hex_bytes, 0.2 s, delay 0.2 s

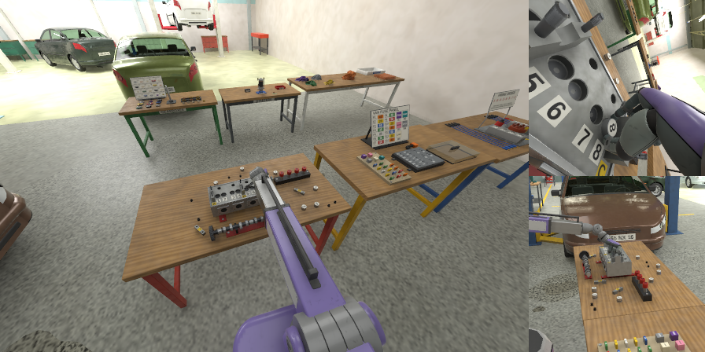R 4 773 805, 43 89 15, -32 -1 95, 10, tips 17 25 123, 22 67 123, 7 33 70, -7 28 65, -17 31 57. Base. Camera 905, 0 67 75, 100 0 0

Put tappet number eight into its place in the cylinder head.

6F67D26938088107FBD8E7F67DC7F47E78378008008068417FE80382280D7F982B800800800
